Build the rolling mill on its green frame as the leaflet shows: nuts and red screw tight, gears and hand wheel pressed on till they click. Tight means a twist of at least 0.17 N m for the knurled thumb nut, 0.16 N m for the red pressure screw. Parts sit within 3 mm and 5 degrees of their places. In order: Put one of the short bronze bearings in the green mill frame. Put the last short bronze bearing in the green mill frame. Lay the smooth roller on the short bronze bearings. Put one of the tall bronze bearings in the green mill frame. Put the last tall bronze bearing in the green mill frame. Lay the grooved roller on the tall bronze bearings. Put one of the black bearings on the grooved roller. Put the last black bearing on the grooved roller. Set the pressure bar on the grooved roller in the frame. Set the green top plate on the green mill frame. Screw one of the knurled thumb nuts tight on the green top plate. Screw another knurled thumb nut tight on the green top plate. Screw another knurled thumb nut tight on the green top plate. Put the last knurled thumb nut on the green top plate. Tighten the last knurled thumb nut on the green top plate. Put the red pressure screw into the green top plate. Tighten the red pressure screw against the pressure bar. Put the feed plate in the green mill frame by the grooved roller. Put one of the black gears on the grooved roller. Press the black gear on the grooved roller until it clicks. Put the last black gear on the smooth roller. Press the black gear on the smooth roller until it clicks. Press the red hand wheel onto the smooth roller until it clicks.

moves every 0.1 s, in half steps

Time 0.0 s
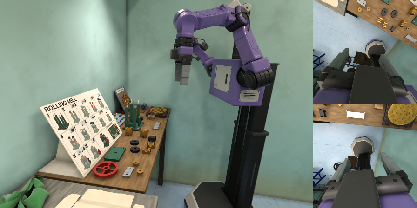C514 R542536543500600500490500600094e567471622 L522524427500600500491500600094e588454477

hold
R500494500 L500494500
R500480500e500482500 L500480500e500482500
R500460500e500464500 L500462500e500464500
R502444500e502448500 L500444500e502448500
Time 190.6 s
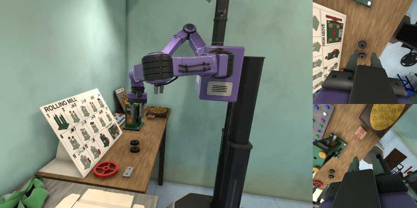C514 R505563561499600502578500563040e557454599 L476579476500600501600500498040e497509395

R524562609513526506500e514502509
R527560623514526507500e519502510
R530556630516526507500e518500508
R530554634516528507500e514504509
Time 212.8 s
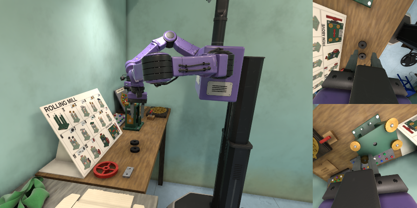C514 R460573542500600500450500413023e520470575 L476578476500600501600500498040e497509395

hold
R500498500500506500500
hold
hold
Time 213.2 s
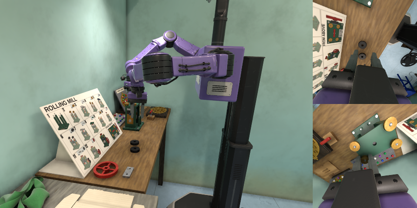C514 R460573542500600500449500414023e520470575 L476579476500600501600500498040e497509395

R500498500500500500511
R500496500500496500500
R503482501500494500500
R507468506500494500508
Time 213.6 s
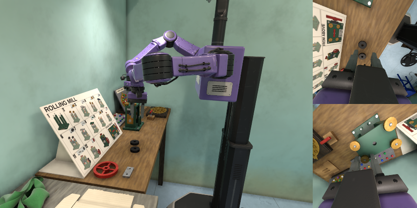C514 R460573542500600500450500414034e520470575 L476579476500600501600500498040e497509395

R529460525500492500500
R558462548500488500509
R584476570500482500500
R597490582500478500507e576460571
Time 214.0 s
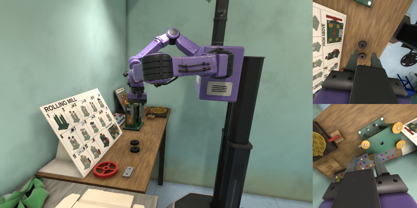C514 R464567546499600500454500411051e527464581 L476579475500600501600500498040e497509395

R603514586499476498500e573472570
R602536582499474498506
R594562574499474498500
R585582567499474498503
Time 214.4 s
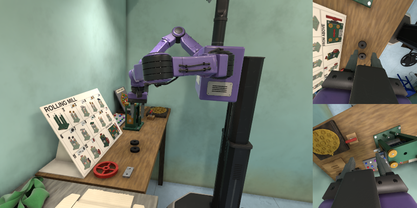C514 R481571561499600500467499406064e537461592 L476578476500600501600500498040e497509395

R572596557499476498500
R562600548502480499500
R543590532502486499500
R526574517
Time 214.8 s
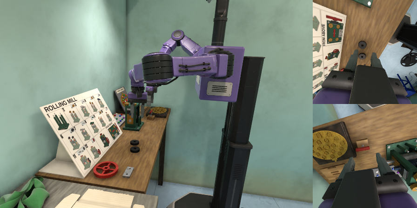C514 R492586569499600500478500402067e537466597 L476578476500600501600500498040e497509395

R512546508500496500500
R505524502
hold
hold
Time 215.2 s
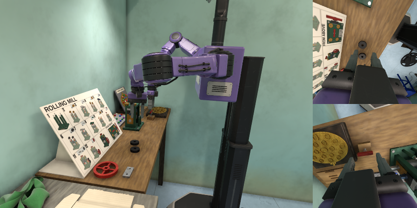C514 R493592570500600500480500402067e535469597 L476579476500600501600500498040e497509395

hold
hold
hold
R501510497500502500500
R503522497500504500500e482508488
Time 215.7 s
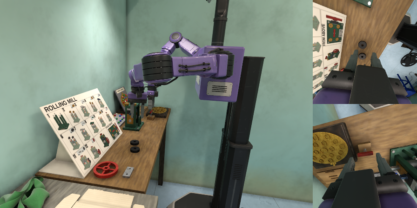C514 R493592570500600500480500402067e535469597 L476579476500600501600500498040e497509395

R505532496
R503538497502504499500
R503538497
R501536497
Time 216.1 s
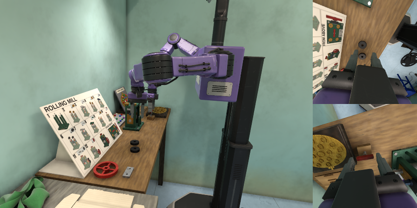C514 R494598569500600500478500402067e531472595 L476578476500600501600500498040e497509395

R502526499
R500514500
hold
hold
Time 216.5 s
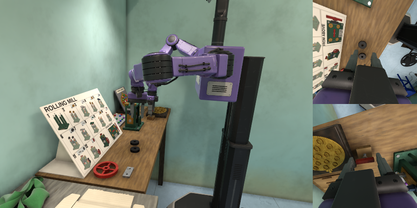C514 R494601569500600500478500403067e529474594 L476579476500600501600500498040e497509395

hold
R500500500500500500473
hold
hold
hold
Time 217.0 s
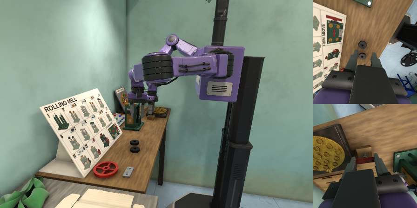C514 R494601569500600500478500403053e529474594 L476578476500600501600500498040e497509395

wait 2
R500482500
R500464500
R500444500
R497430499
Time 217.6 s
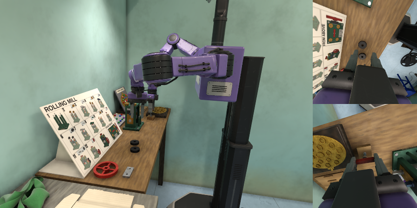C514 R494597569500600500478500403053e531471595 L476579476500600501600500498040e497509395

R485418489
R470412478
R446410461
R431408450500498500500e498474473
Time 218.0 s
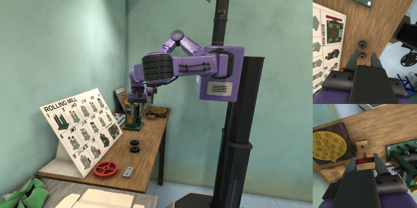C514 R490584567500600501478500403053e536465596 L476578476500600500600500498040e497509395

R418406440500496500500e487478462
R413406438e481482458
R412406436e478486455
R413408433500496500500
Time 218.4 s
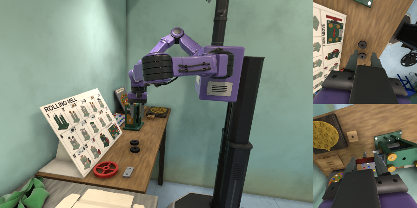C514 R477569558500600501479501402053e534462590 L476579476500600500600500498040e497509395

R418414425
R428424412
R449444393498496501500
R470466381
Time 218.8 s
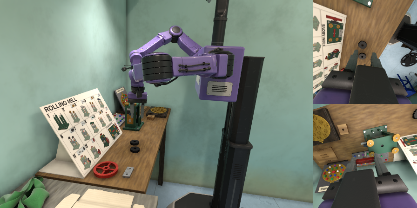C514 R465557545500600501481501402053e529461580 L476579476500600500600500498040e497509395

R488496395
R497522422
R499536455e477514468
R500540478
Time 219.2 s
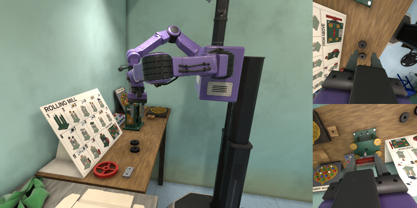C514 R463557531500600501482501402053e524463572 L476578475500600501600500498040e497509395

R500530494
hold
hold
hold
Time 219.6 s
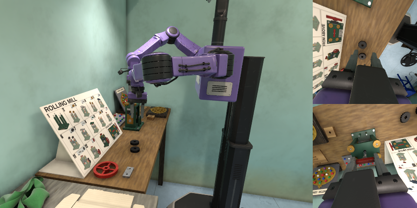C514 R463562530500600500482500402053e523464571 L476579476500600500600500498040e497509395

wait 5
R502498499500498500500
R504500500
hold
R504502500502498499500
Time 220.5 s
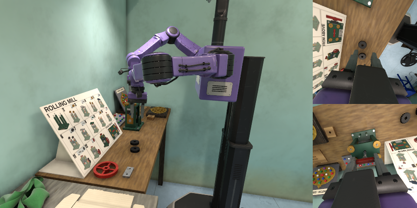C514 R464562530500600500483500402053e523464571 L476579476500600501600500498040e497509395

R502504499
R502506499
R500508500
R500508500
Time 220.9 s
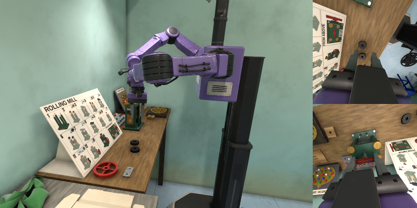C514 R464563530500600501483501401053e522464571 L476579476500600501600500498040e497509395

R500510500
R500512500
R500512500
R500510500
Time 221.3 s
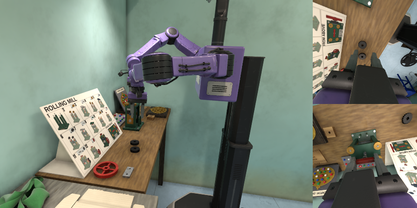C514 R464565530500600501483501401054e522465571 L476578476500600501600500498040e497509395

hold
hold
hold
R500502500500516500504
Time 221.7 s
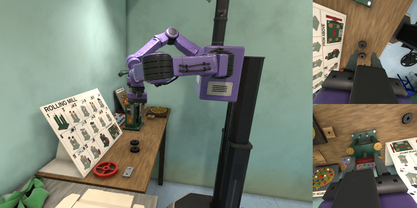C514 R464565529500600501483501401053e521466571 L476578476500600501600500498040e497509395

R500500500500532500500
R499500498500556500500
R499500498500572500500
R500500500500580500500e503488480
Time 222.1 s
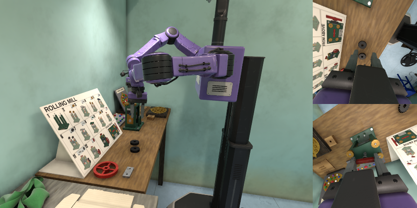C514 R464565529500600501461501408054e522465570 L476578476500600500600500498040e497509395

R500500500500578500500
R500500500500556500500
hold
hold
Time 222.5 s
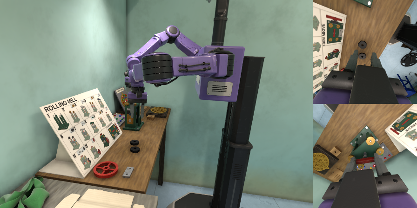C514 R464565529501600501432501427054e522463567 L476578476500600501600500498040e497509395

R500500500500504500500
hold
hold
R500502500500500500513
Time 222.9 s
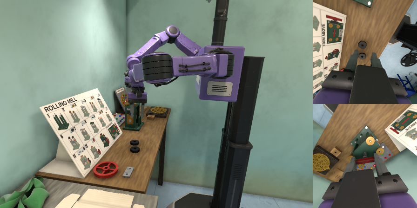C514 R464565529501600501431501428056e522463567 L476578476500600501600500498040e497509395

R497502503
R481502518
R467500535
R469500551
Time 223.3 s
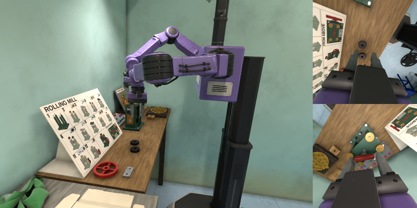C514 R461565532501600501431501428067e521465568 L476578475500600501600500498040e497509395

R481500561
R507500562
R531498556
R552498544
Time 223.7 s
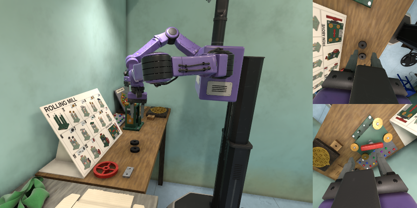C514 R462565542501600500431501428067e523465573 L476579476500600501600500498040e497509395

R568498529
R577500504
R579500477e533462497
R571500450
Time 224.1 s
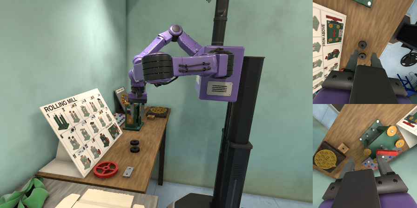C514 R473565542500600500431500428067e529460577 L476579476500600500600500498040e497509395

R556500430
R529500422
R500500425
R465502445
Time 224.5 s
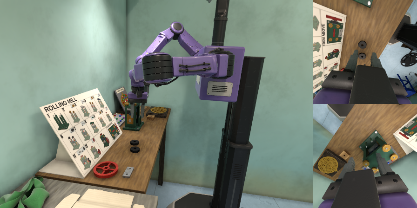C514 R478565531500600501431501428066e529457571 L476578476500600500600500498040e497509395

R441502470500500500500
R424502504
R422500531
R433500559
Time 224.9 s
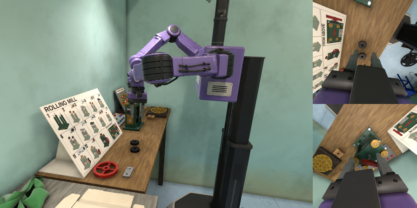C514 R467566531501600501431501428067e524462569 L476578475500600501600500498040e497509395

R453500577
R486500579
R517500569e524488538
R548500545e532474531
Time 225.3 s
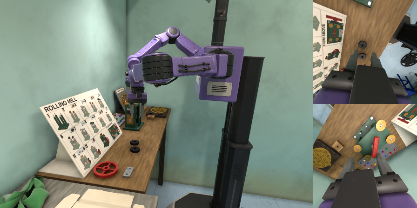C514 R464566542500600501431501428067e524464574 L476579476500600501600500498040e497509395

R568500518e536466520
R580500483e532464505
R577500456e523468487
R560500435e510476470
